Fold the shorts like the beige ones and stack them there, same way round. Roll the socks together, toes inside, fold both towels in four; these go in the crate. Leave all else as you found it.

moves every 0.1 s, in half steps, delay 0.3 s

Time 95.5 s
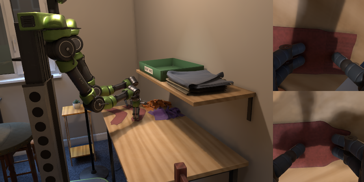C516 R490664655500600500479500402042t500470645i512529646m488528646e428605574 L472664724500600500434500575042t500530645i512471646m488471646e410611667

R498504499t500504500i500496500m500496500 L499506497t500495500i500504500m500504500
R499504502t500505500i500495500 L500506496
R500504504t500505500 L501506494i500505500m500504500
R500504504t500505500i500495500m500496500 L501506494t500495500i500504500m500504500
R500504504t500505500i500496500m500496500 L501506494i500504500m500504500
R500504504t500505500i500496500 L501506494t500496500i500504500m500504500
R500504504t500505500i500496501m500496501 L502506492t500496500i500504500m500504500
R500504504t500505500i500496501m500496501 L502506492t500496500i500504500m500504500
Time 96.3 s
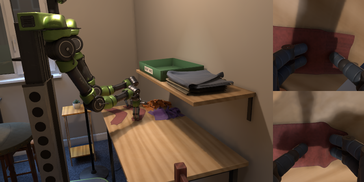C516 R490664656500600500479500402033t500475646i512525646m488525646e428605575 L473664724500600500434500575034t500526645i512475646m488474646e410611667

R500504504t500505500i500496500m500496500 L502506492t500496501i500504501m500504501
R499504506t500505500i500495500m500495500 L502506492t500496501m500504501
R499504506t500505500i500495500m500495500 L502506492t500496500i500504500m500504500
R499504506t500505500i500495500m500495500 L502506492t500495500i500505500m500505500
R500504504t500505500i500495500m500495500 L502506492t500495500i500505500m500505500
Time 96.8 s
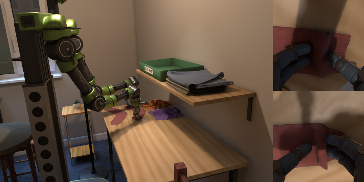C516 R490664657500600500479500402021t500481646i512520647m488520647e429604576 L473664723500600501433500575023t500520645i512480646m488480646e410611667

R500504504t500505500i500495500m500495500 L502506492t500495500
R498504503t500505500i500495500m500495500 L502506492t500495500i500504500m500505500
R497504505t500505500i500495500m500495500 L502506492t500495500i500504500m500505500
R498504503t500505500i500495500m500495500 L501506494t500496500i500504500
Rt500505500i500495500m500495500 L500506496t500496500i500504500m500504500
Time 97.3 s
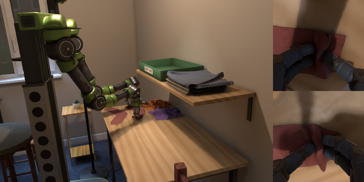C516 R491664659500600500479500402008t500488646i512513646m488513646e430604577 L474664722500600501433499575011t500514645i512486646m488486646e411611667

Rt500506500i500495500m500495500 Lt500496500i500504500m500504500
Rt500501500i500494500m500494500 Lt500496500i500504500m500504500
Rt500501499i500493499m500496499 Lt500501500i500504500m500505500
Rt500509496i500493497m500493497 Lt500501500i500505500m500505500
Rt500522489i500485492m500485492 Li500506500m500506500
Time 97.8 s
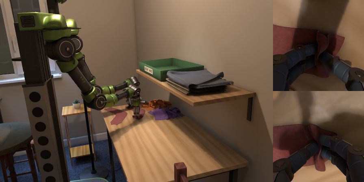C516 R491664660500600500479500402000t500493647i512509647m488509647e430603578 L475664721500600500434500575001t500508645i512491646m488491646e411610667

Rt500532480i500478487m500477487 Lm500506500
Rt500533478i500475486m500475486 Lt500498499i500502499m500502499
Lt500486494i500510495m500510495
Lt500475487i500518490m500518490
Lt500469480i500525486m500525486
Lm500524486
Li500524486
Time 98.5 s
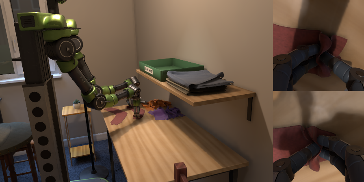C516 R491664660500600500479500402000t500494646i512506647m488506646e430603578 L475664721500600500434500575000t500510646i512494647m488495647e411610667

Lt500471481
R497502498 L497502498
R493490496 L493492496
R489480496 L489480496
R485468494 L484468495
R482462494 L482462494
R479462492 L477462491
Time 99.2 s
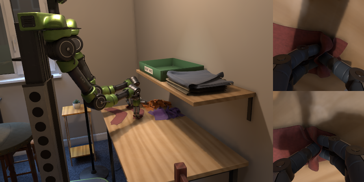C516 R490663660500600500479500402000t500494646i512506647m488506646e430603578 L475664721500600500434500575000t500508645i512494646m488496646e411611667

R473466491 L473466491
R467470490 L467468490
R459472488 L460470489
R451474485 L451474485
R446480482 L447478483
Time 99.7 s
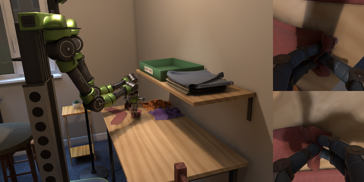C516 R486656659500600500479500402000t500494646i512506647m488506646e427605576 L471656720500600500433500575000t500508645i512494646m488496646e408612665

R446486482 L444488481
R443494483 L444494481
R443500483 L443500483
R443502483 L443502483
R445504484 L445504484
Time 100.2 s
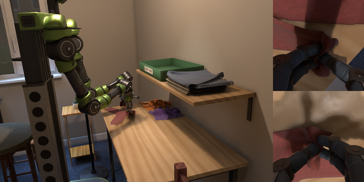C516 R476652656500600500479500402000t500494646i512506647m488506646e421608571 L460652717500600500433500575000t500508645i512494646m488496646e400613661

R447508483 L446506485
R449514484 L449512484
R452520486 L452518486
R457524486 L457524486
R460526489 L461528487
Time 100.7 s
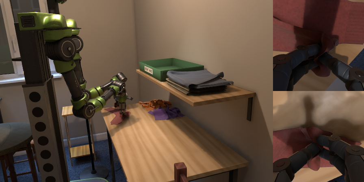C516 R464653652500600500479500402000t500494646i512506647m488506646e414611565 L449653713500600500433500575000t500508645i512494646m488496646e390615656

R465528489 L467528490
R471528490 L471528490
R477528491 L476528493
R483526493 L481524493
R489516496 L487516495
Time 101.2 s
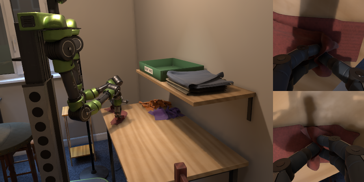C516 R456658650500600500479500402000t500494646i512506647m488506646e409613559 L440658711500600500434500575000t500508645i512494646m488496646e382615650

hold
R497502498
hold
hold
R498504499 L497504498
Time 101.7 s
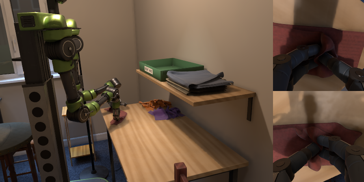C516 R453662649500600500479500402000t500494646i512506647m488506646e407614557 L437662710500600500433500575000t500508645i512494646m488496646e378614648

R498508499 L495508497
R498508499
hold
hold
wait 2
R498502496t500531479i500476486m500477487 L495502501t500472482i500523487m500522487
